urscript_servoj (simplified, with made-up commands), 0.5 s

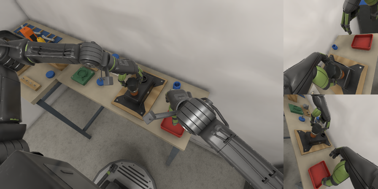R joints 107 52 -91 123 82 -66 41, 434 -113 156, 1 0 -100, 82 57 0, 76, tips 15 1 125, 24 93 126, 6 92 125, -10 40 66, -21 39 59. L joints 112 44 -103 112 85 -56 36, 480 96 139, -1 0 -100, -81 59 1, 43, tips 12 -18 124, 24 -77 125, 6 -76 125, -10 -41 58, -21 -40 53. Torso joints 350. Base. Camera 200 -170 664, 41 32 -85, 50 -86 -8
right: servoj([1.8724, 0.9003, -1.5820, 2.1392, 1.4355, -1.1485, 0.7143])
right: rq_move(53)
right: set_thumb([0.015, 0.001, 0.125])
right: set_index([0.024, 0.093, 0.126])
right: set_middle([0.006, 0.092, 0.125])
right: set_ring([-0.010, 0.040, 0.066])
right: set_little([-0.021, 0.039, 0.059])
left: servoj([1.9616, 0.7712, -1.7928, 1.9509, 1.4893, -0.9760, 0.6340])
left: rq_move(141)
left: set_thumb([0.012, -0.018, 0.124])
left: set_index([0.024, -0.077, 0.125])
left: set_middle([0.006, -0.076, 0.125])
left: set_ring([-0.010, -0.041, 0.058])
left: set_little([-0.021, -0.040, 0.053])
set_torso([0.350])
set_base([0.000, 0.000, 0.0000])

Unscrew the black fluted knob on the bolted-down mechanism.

right: servoj([1.8736, 0.9003, -1.5809, 2.1363, 1.4383, -1.1492, 0.7113])
left: servoj([2.0871, 0.4666, -1.9026, 1.9434, 1.3448, -1.4810, 1.8356])
left: rq_move(180)
left: set_thumb([0.020, -0.045, 0.118])
left: set_index([0.022, -0.062, 0.123])
left: set_middle([0.006, -0.063, 0.122])
left: set_ring([-0.011, -0.042, 0.057])
left: set_little([-0.022, -0.042, 0.051])
set_torso([0.349])
set_base([0.000, 0.000, -0.0001])
